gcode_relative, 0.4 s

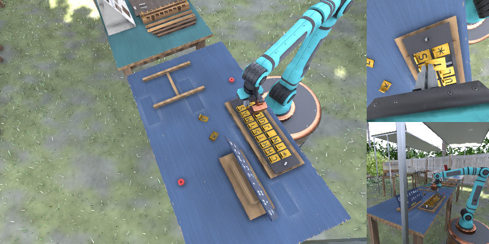R 472 26 937, 0 -1 -100, -94 35 -1, 3. Base. Camera 1034 403 1918, -22 -44 -87, -80 59 -10

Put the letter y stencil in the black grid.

G91 G1 X-11.9 Y17.0 Z-26.6 A0.0 B0.1 C3.0 S0.0
